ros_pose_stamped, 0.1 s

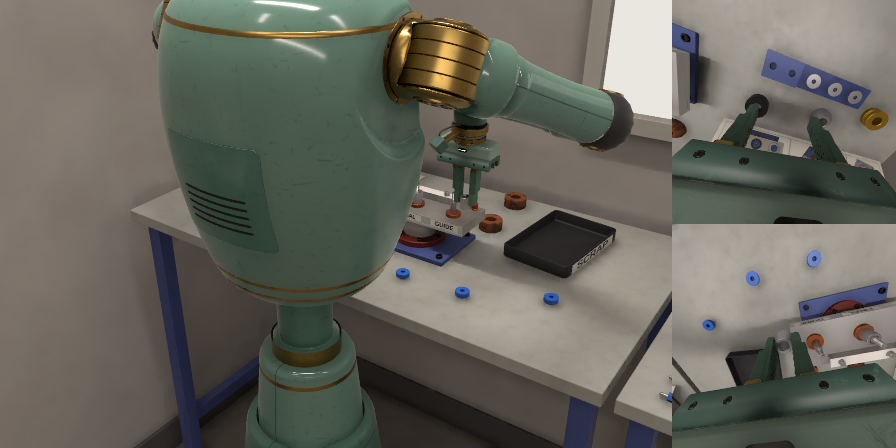R 379 -103 166, -1 0 -100, 0 100 0, 21. L 412 322 137, 0 0 -100, -12 99 0, 68. Base. Camera -816 -721 798, 70 55 -46, 61 -79 -3
right_pose: {position: {x: 0.3786, y: -0.1031, z: 0.1660}, orientation: {x: 0.002, y: -1.000, z: 0.001, w: 0.003}}
right_gripper: {position: 0.0205}
left_pose: {position: {x: 0.4117, y: 0.3217, z: 0.1366}, orientation: {x: -0.060, y: 0.998, z: -0.002, w: 0.000}}
left_gripper: {position: 0.0678}
base: {forward: 0.0000, left: 0.0000, turn_left: 0.000}

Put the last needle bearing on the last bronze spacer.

right_pose: {position: {x: 0.4091, y: -0.0701, z: 0.1825}, orientation: {x: 0.001, y: -1.000, z: 0.000, w: 0.001}}
right_gripper: {position: 0.0000}
left_pose: {position: {x: 0.4097, y: 0.3714, z: 0.1210}, orientation: {x: -0.075, y: 0.997, z: 0.001, w: 0.001}}
base: {forward: 0.0000, left: 0.0001, turn_left: 0.000}
